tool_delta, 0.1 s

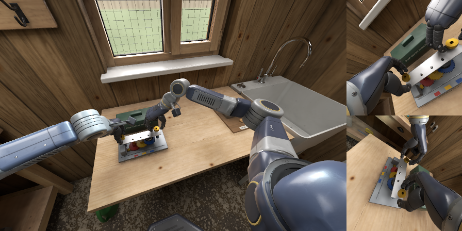R -82 453 388, 0 100 0, -99 0 -10, 35, tips 15 22 124, 24 72 126, 6 72 126, -10 40 65, -21 39 59. L -238 453 332, 1 100 0, 24 -1 -97, 35, tips 15 -22 124, 24 -72 125, 6 -72 126, -10 -41 63, -21 -39 57. Base. Head -18 43. Camera 543, 0 69 72, 100 0 0

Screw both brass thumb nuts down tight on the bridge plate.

R500500501500500453495t500504500i500496500m500496500r500500501l500500500 L500500501500499453496t500497500i499504500m500504500r500500503l500500503 B500500500
